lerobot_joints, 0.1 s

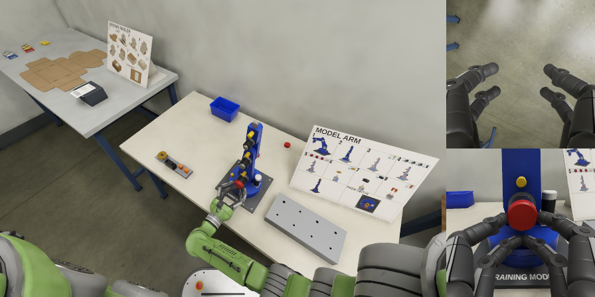R joints -58 0 7 63 53 115 -18, 457 -59 80, 82 -58 0, -58 -82 0, 35, tips 18 -23 146, 18 28 146, -18 7 147, -18 -4 147. L joints 75 -16 87 43 117 151 42, 185 604 202, 0 -1 -100, -100 0 0, 58, tips 18 37 146, 18 -37 147, -18 -37 147, -18 37 147. Torso joints 660. Base. Head 0 52. Camera 105 3 800, 61 -1 -79, -1 -100 0
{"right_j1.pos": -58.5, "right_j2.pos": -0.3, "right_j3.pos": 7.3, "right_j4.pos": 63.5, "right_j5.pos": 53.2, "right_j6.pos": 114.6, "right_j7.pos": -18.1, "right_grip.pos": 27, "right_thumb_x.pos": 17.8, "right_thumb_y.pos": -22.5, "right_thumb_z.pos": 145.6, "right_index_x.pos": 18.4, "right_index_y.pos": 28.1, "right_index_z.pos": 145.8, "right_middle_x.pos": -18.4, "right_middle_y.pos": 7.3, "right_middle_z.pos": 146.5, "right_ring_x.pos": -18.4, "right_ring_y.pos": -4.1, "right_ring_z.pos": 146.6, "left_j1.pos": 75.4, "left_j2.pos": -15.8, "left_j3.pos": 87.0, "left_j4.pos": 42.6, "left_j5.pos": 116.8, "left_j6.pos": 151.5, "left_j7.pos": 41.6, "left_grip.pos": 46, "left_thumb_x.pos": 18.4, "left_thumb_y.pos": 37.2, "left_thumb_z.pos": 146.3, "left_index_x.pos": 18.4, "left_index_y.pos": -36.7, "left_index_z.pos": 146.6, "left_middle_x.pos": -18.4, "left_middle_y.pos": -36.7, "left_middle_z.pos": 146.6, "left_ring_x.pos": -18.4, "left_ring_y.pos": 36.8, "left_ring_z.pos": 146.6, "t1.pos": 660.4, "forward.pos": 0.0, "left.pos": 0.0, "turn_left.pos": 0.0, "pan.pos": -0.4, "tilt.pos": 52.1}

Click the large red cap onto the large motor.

{"right_j1.pos": -58.3, "right_j2.pos": -0.7, "right_j3.pos": 7.5, "right_j4.pos": 64.0, "right_j5.pos": 53.7, "right_j6.pos": 114.2, "right_j7.pos": -18.3, "right_grip.pos": 28, "right_thumb_x.pos": 17.8, "right_thumb_y.pos": -23.5, "right_thumb_z.pos": 145.6, "right_index_x.pos": 18.4, "right_index_y.pos": 28.4, "right_index_z.pos": 145.6, "right_middle_x.pos": -18.4, "right_middle_y.pos": 8.3, "right_middle_z.pos": 145.5, "right_ring_x.pos": -18.4, "right_ring_y.pos": -4.4, "right_ring_z.pos": 146.0, "left_j1.pos": 75.4, "left_j2.pos": -15.6, "left_j3.pos": 86.9, "left_j4.pos": 42.5, "left_j5.pos": 116.9, "left_j6.pos": 151.4, "left_j7.pos": 41.6, "left_grip.pos": 46, "left_thumb_x.pos": 18.4, "left_thumb_y.pos": 37.3, "left_thumb_z.pos": 146.4, "left_index_x.pos": 18.4, "left_index_y.pos": -36.9, "left_index_z.pos": 146.7, "left_middle_x.pos": -18.4, "left_middle_y.pos": -36.9, "left_middle_z.pos": 146.7, "left_ring_x.pos": -18.4, "left_ring_y.pos": 37.1, "left_ring_z.pos": 146.7, "t1.pos": 660.4, "forward.pos": 0.3, "left.pos": -0.2, "turn_left.pos": 0.0, "pan.pos": -0.3, "tilt.pos": 52.1}
